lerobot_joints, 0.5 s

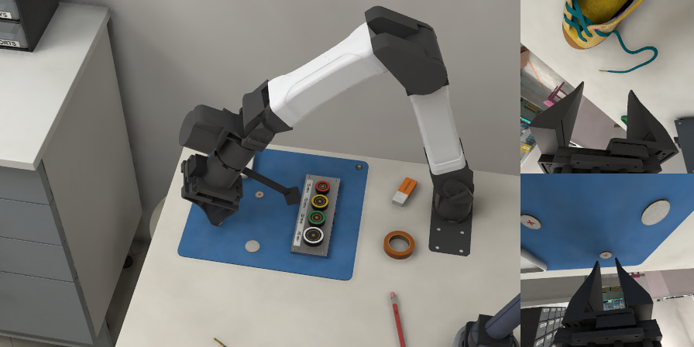R joints 14 18 109 24 90 -1, 461 -197 22, 48 13 -87, -26 97 0, 27. L joints -5 -9 116 53 87 34, 342 294 108, 35 -1 -94, -59 77 -23, 75. Camera 187 709 1195, 14 -65 -75, -98 -19 -2
{"right_j1.pos": 14.3, "right_j2.pos": 17.6, "right_j3.pos": 109.2, "right_j4.pos": 23.7, "right_j5.pos": 89.7, "right_j6.pos": -0.7, "right_grip.pos": 36, "left_j1.pos": -5.4, "left_j2.pos": -9.0, "left_j3.pos": 116.2, "left_j4.pos": 52.6, "left_j5.pos": 87.4, "left_j6.pos": 34.3, "left_grip.pos": 100}

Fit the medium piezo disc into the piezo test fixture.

{"right_j1.pos": 14.4, "right_j2.pos": 18.2, "right_j3.pos": 110.4, "right_j4.pos": 21.8, "right_j5.pos": 89.7, "right_j6.pos": -0.7, "right_grip.pos": 36, "left_j1.pos": -5.4, "left_j2.pos": -9.0, "left_j3.pos": 116.2, "left_j4.pos": 52.6, "left_j5.pos": 87.4, "left_j6.pos": 34.3, "left_grip.pos": 100}
